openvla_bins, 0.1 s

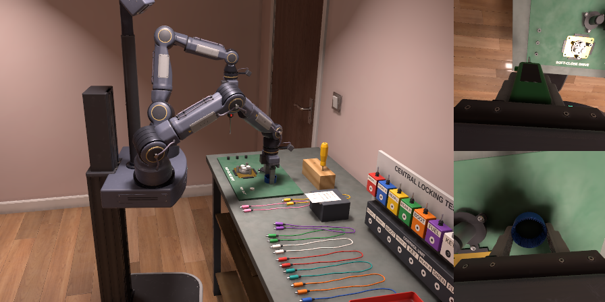R 188 122 1913, -1 93 36, 21 36 -91, 53. L 18 -227 2082, -1 93 36, 21 36 -91, 42. Base. Camera 830, 1 -93 -36

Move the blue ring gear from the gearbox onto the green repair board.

128 128 128 128 128 128 158 128 128 128 128 128 128 74 128 128 128
